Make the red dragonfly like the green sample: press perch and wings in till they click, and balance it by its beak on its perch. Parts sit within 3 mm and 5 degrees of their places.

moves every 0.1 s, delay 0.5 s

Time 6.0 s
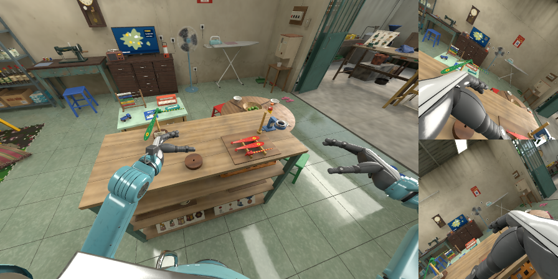C545 R595586318412521543542491590096t515488623i521606624m504606625e583613230 L477590340579528555560490420096t515512623i521394624m504394625e424616241 E509544

hold
R500502500 L500502500e505503498
R500507500e506506494 L500507500e514509495
R500514500e510512490 L500514500e520517493
R501520500e510518490 L500520500e521522493
R501525501e508521491 L500525501e520524492
R500528501e506521491 L500528501e518523491
R499527500e505521493 L500527500e515522492
R500524500e504521495 L500524500e512522496
R500522500e504521496 L500522500e511522498
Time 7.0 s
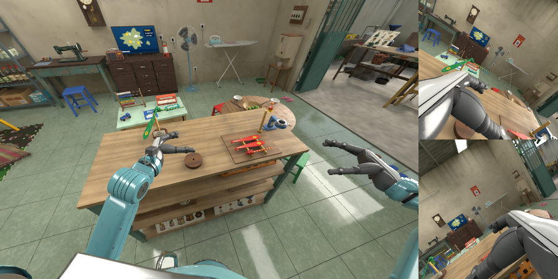C545 R595586317412521543542491590096t515488623i521606624m504606625e585612226 L477591339579528555559490420096t515512623i521394624m504394625e431617237 E509544

R500521500e505521497 L500521500e510522499
R500523500499500500500e505521496 L500523500499500500500e510522498
R500522500e504520496 L500523500e510521498
R500521500e504520497 L501523501e507520499
R500520500e504520497 L500524502499500500500e503521500
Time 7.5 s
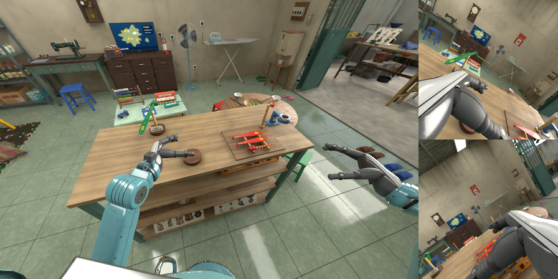C545 R594588314412521543542491590096t515488623i521606624m504606625e588612219 L476592336579528555559490420096t515512623i521394624m504394625e437617230 E509544

R500521500e504520496 L500527503e501521501
R500521500e505519495 L500528503498500500500e501521501
R500519500e505518495 L501527502498500501500e501521502
R500514499501500500500e507517496 L501521502498500501500e501521505
R500508499e507511496 L500512501e501515505
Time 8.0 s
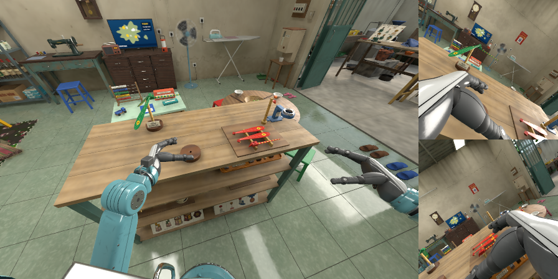C545 R593588310412521542542491591096t515488623i521606624m504606625e589611213 L476593332579529555559489420096t515512623i521394624m504394625e441616226 E509544

Re505503497 L500504501e500506502
hold
R500500500
hold
L500501500
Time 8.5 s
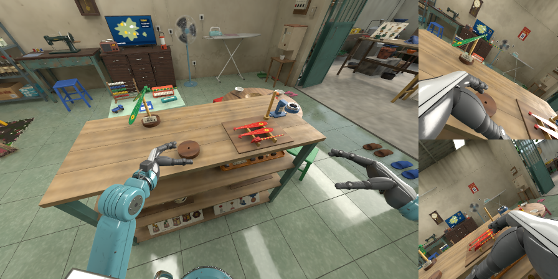C545 R593585306412521543542491590096t515488623i521606624m504606625e592609207 L475594329578531554560487421096t515512623i521394624m504394625e440616223 E509544

hold
B502496502
B505488507
B508479513
B512470518
B516463522
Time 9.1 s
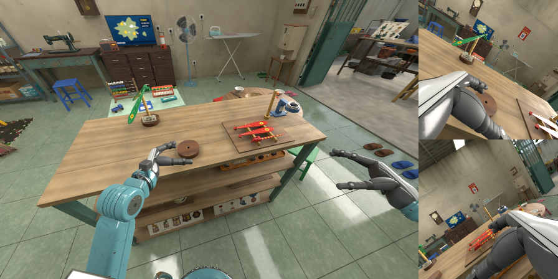C545 R593585306412521543542491590096t515488623i521606624m504606625e592609207 L475594330578531554560487421096t515512623i521394624m504394625e440616223 E509544

B519456527
B521450531
B524445533
B526441535
B527439537
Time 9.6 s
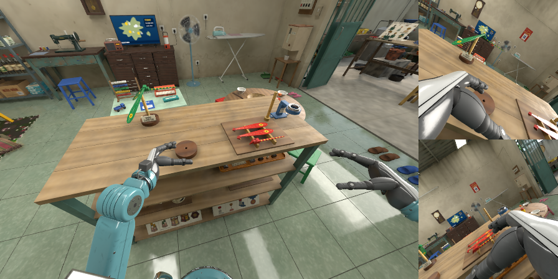C545 R593585306412521543542491590096t515488623i521606624m504606625e595609208 L475594330578531554559487421096t515512623i521394624m504394625e443616223 E509544

B527438538
B527438538
B526439537
B525442536
B524446533
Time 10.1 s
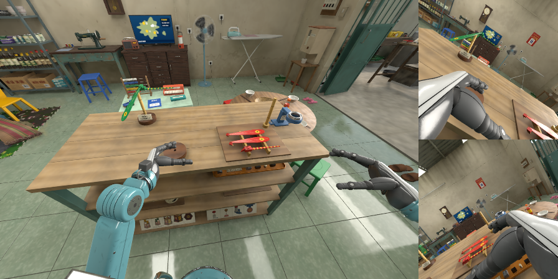C545 R593585306412521543542491590096t515488623i521606624m504606625e596609209 L475594329578531554559487421096t515512623i521394624m504394625e444616223 E509544

B521451530
B518457526
B515464522
B512472517
B508480512
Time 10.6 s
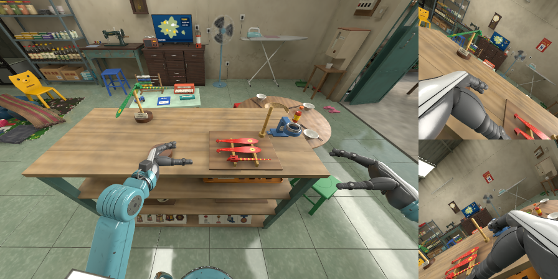C545 R593585306412521543542491590096t515488623i521606624m504606625e595609209 L475594330578531554560487421096t515512623i521394624m504394625e443616223 E509544

B504489507
hold
hold
hold
hold
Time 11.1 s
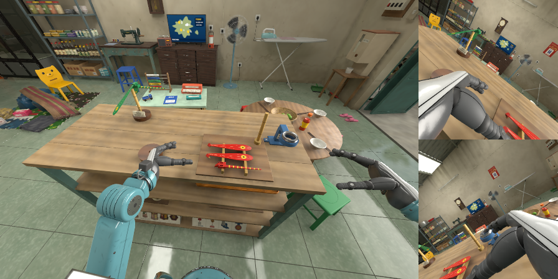C545 R593585306412521543542491590096t515488623i521606624m504606625e593609207 L475594329578531554560487421096t515512623i521394624m504394625e441616223 E509544

hold
hold
hold
hold
Li501500500m501500500
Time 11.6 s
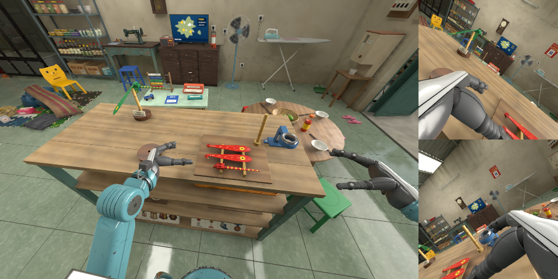C545 R593585306412521543542491590096t515488623i521606624m504606625e592609207 L475594330578531554560487421096t515512623i521394624m504394625e440616223 E509544

Li502500500
Li502500500m502500500
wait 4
L511500509500504502500t500498501i501505501m500502500e488503518
L522501519500508504500t500493501i501511501m500508500e476504538
L530502528500511505500t500488501i500514501m500512500e468502555
L534502531501512506500t500487501i500512500m500512500e466496563
L537502533501513507500i500511500m500512500e475490565
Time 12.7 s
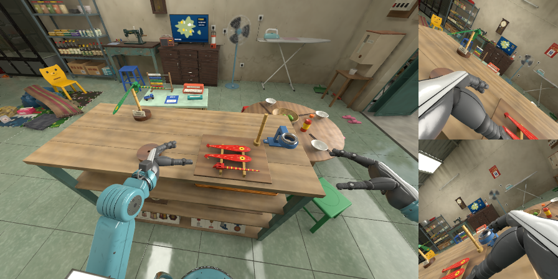C545 R593585306412521543542491590096t515488623i521606624m504606625e592609207 L475594329578531554560487421096t515512623i523394624m506394625e440616223 E509544

L539502535500514507500t500495499i500511500m500512500e492487561
L541500535500515507500t500497498i500511500m500512500e506485557
L543498534500515507500t500492499i500504500m500512500e513483554
L545493529501515507500t500490500i500505500m500505500e517479551
L547488524501515507500t500489500m500505500e515473551
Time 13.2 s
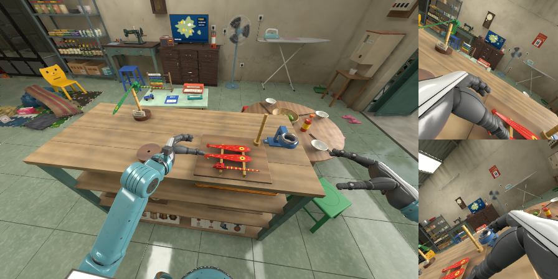C545 R593585306412521543542491590096t515488623i521606624m504606625e592609207 L491596342584539539545493411072t515497626i524412626m506409625e427615250 E509544

L547484519501514507500t500497500i500504500e514468550
L545483516501513507500t501487498i499509498m500509498e514465546
L541483513500512506500t500498500i500501500m500501500e512462541
L537484512500511505500t500493499i500502499m500503499e512461536
L532486511500510504500t499502501i501496501m500496501e515467528
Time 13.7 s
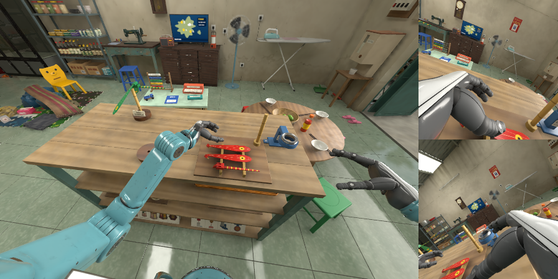C545 R593585306412521543542491590096t515488623i521606624m504606625e592609207 L514594358585549516520498402049t515487625i524423626m506423625e433605279 E509544

L529488509501509504500e520474520
L525490507501507503500e520479513
L521492506500505502500t500501500i500499500
L515494504500504502500
L511496503500503502500
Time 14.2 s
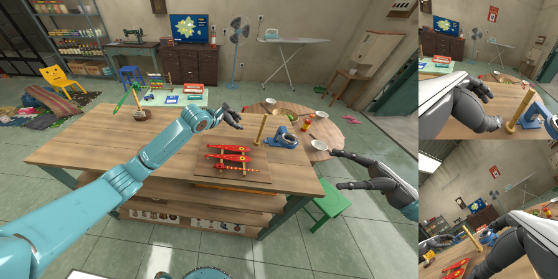C545 R593585306412521543542491590096t515488623i521606624m504606625e592609207 L534586364581558500500499400037t515479624i524427625m506427625e441586299 E509544

L506497502500502501500
hold
hold
hold
hold
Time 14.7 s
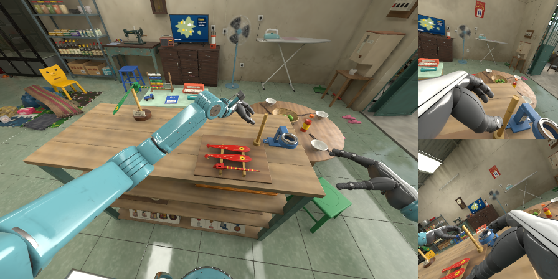C545 R593585306412521543542491590096t515488623i521606624m504606625e592609207 L544583367578562492490500400042t515482624i524425625m506425625e449578303 E509544

L509510499t500497500i500503500m500503500
L519519497t500495500i500505500m500505500
L523521496501500500500t500498500i500502500m500502500
L520517497t500493499i499503499m500503499
L515512498t500498500i500502500m500502500
L511509499t500495499i500503499m500503499e506497501
L507506500t501488497i499507499m500506498e501495503
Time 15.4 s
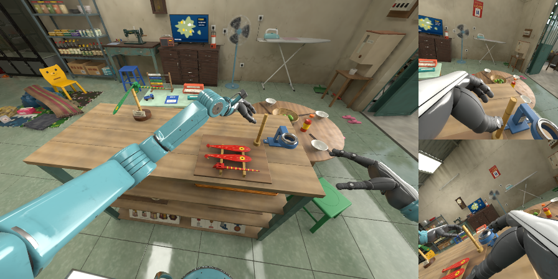C545 R593585306412521543542491590096t515488623i521606624m504606625e592609207 L547585367578562491489500401039t515480624i524426625m506426625e453578303 E509544

L504503500t500501500i500500501m501500500e500495503
Li500498501m500498501
hold
hold
hold
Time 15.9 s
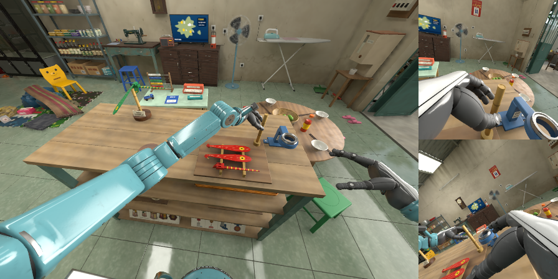C545 R593585306412521543542491590096t515488623i521606624m504606625e592609207 L555592365578562492489501401028t515474624i524431625m506431625e458578302 E509544

hold
hold
hold
Li500501500
Lt500496500i500505500m500504500
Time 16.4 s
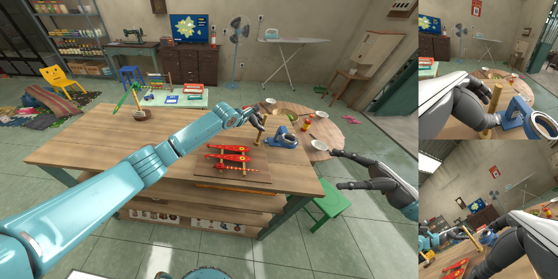C545 R593585306412521543542491590096t515488623i521606624m504606625e592609207 L556593365578562492490500401030t515476624i524430625m506430625e458577302 E509544

hold
Li500505500m500505500
Lt500497500i500505500m500504500
Lt500497500i500505500m500504500
Lt500497500i500506500m500505500
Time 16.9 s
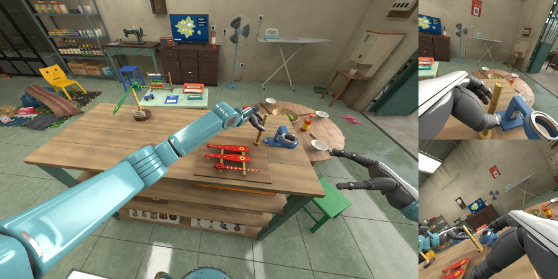C545 R593585306412521543542491590096t515488623i521606624m504606625e592609207 L556593365578562492490501401030t515476624i524431625m506430625e458577302 E509544

Lt500497500i500506500m500505500
Lt500497500i500506500m500505500
Lt500496500i500506499m500505500
Lt500501500i500501499m500505500
Lt500499500i500503499m501500500
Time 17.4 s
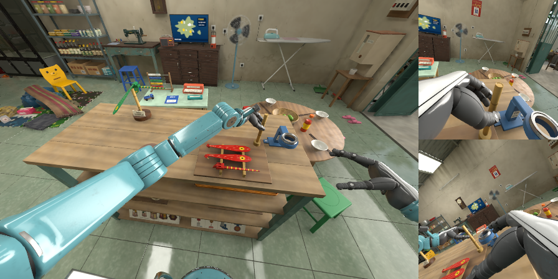C545 R593585306412521543542491590096t515488623i521606624m504606625e592609207 L556593365578562492490501401017t515470624i524439626m506437625e458577302 E509544

Lt500494498i499504499m500501499
Lt501488497i499506499m500502498
Lt501487497i498506498m499504498
Lt501489497
Lt501489497i498507497m500505498
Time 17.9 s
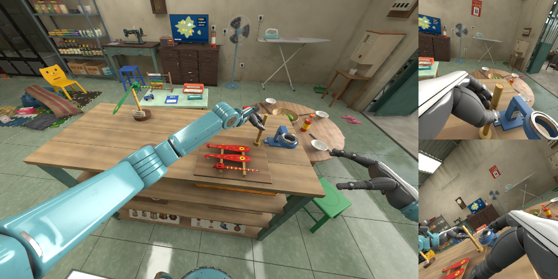C545 R593585306412521543542491590096t515488623i521606624m504606625e592609207 L556593365578562492490501401011t515470625i524444626m506444626e458577302 E509544

hold
Li499507498
hold
L500499500
L500497500
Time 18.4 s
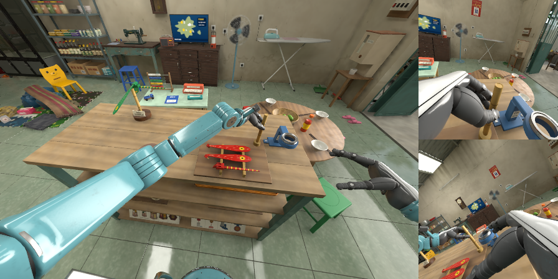C545 R593585306412521543542491590096t515488623i521606624m504606625e592609207 L556593365578562492490500401009t515468624i524445626m506443625e458577302 E509544

L500493500
L500490500
L500485500
L499477500
L494471500500499500500
L479475497500496500500
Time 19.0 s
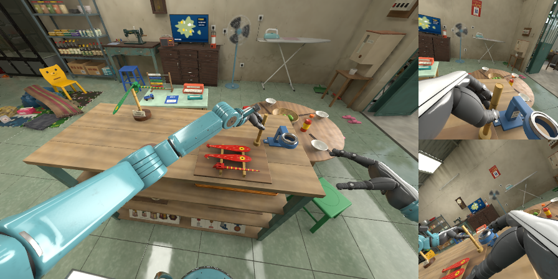C545 R593585306412521543542491590096t515488623i521606624m504606625e592609207 L556592365578562492490500401009t515468624i525445626m507443625e458577302 E509544

L462484495499494500500
L451495493499493500500e457515498
L447500492500492500500e454516494
L447504491500491500500e455517491
L446504491500491500500e456515488
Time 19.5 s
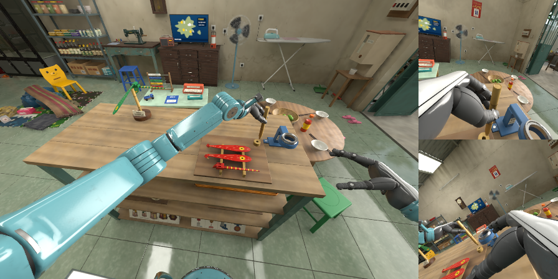C545 R593585306412521543542491590096t515488623i521606624m504606625e592609207 L554581365578562493491501400008t515468624i525445626m507443625e455574304 E509544

L446504492499492500500
L446503492499492500500
L446504492500492500500
L446504492500492500500
L446504492499492500500e457500479
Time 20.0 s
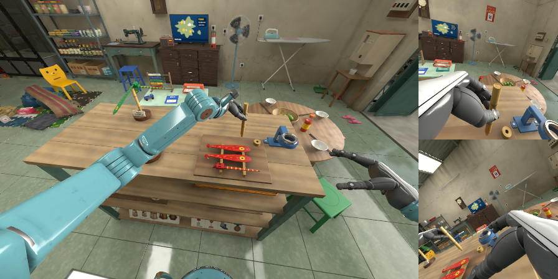C545 R593585306412521543542491590096t515488623i521606624m504606625e592609207 L528579362578562505506501400008t515468624i525445626m507443625e432582301 E509544

L446503492499491500500t503489497e457497478
L446503492500491500500e459495475
L446504492500492501500
L446503492500492500500
L447504492499491500500
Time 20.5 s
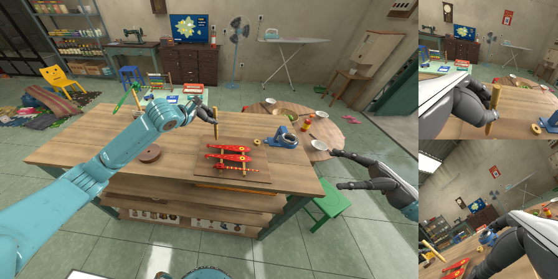C545 R593585306412521543542491590096t515488623i521606624m504606625e592609207 L500581358577562517521500402008t515468624i525445626m507443625e410586291 E509544

L449503493499491500500
L451503493500492501500
L456503493500493500500e469474471
L460502494500494500500
L465502495500494500500
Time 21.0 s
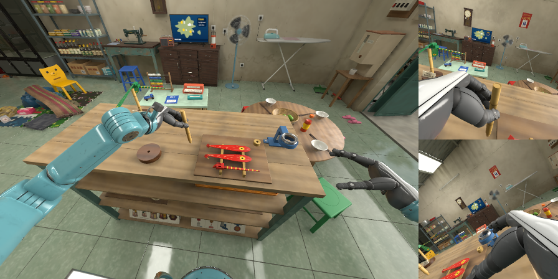C545 R593585306412521543542491590096t515488623i521606624m504606625e592609207 L471582355573562529536500407008t516468624i525445626m507444625e389582277 E509544

L469502496500495500500
L475502497500496500500
L479501497499496501500
L484501497
L489500498500498500500
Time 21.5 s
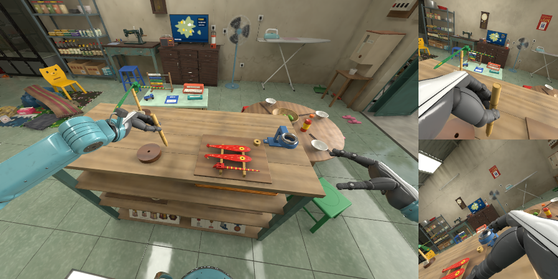C545 R593585306412521543542491590096t515488623i521606624m504606625e592609207 L448583352569562538548500412008t516468624i525445626m507444625e374569262 E509544

L494500499
L498500500
hold
hold
L500501500500500501500
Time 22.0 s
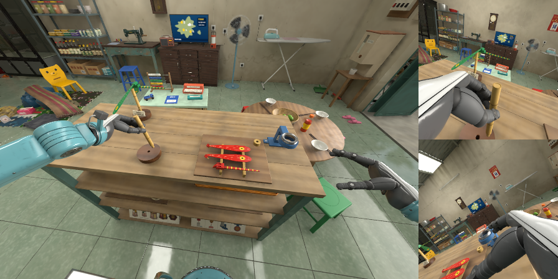C545 R593585306412521543542491590096t515488623i521606624m504606625e592609207 L436584351566562542554500416008t516468624i525445626m507444625e368560255 E509544

L498504501499500503500t501489497m499503499
L497507501498500504500
L496507501497500504500
L497506501497500504500
L498506501498500504500
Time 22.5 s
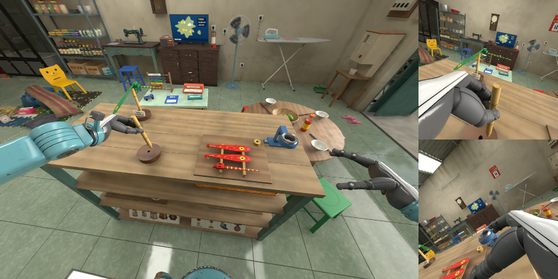C545 R593585306412521543542491590096t515488623i521606624m504606625e592609207 L435584351566562543554500416008t516468624i525445626m507444625e368559255 E509544

L499505501499500503500
hold
hold
hold
L500499500498500500500
